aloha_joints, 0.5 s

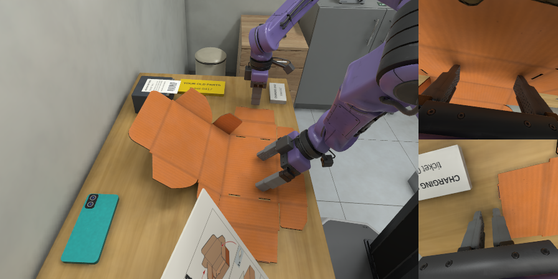R joints 109 51 49 105 -63 -74 68, 482 -251 24, 0 0 -100, -2 100 0, 18. L joints 117 6 39 124 -117 -70 158, 450 59 21, 66 1 -75, -1 100 0, 93. Torso joints 720. Base. Camera 514 540 566, 12 -72 -69, -99 -16 0
[2.044, 0.104, 0.676, 2.166, -2.048, -1.227, 2.757, 0.99, 1.907, 0.882, 0.860, 1.836, -1.105, -1.289, 1.195, 0.19, 0.720, 0.000, 0.000, 0.000]

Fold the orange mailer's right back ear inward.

[2.026, 0.105, 0.666, 2.150, -2.064, -1.199, 2.734, 1.00, 1.878, 0.836, 0.855, 1.817, -1.122, -1.248, 1.208, 0.19, 0.719, 0.000, 0.000, 0.000]
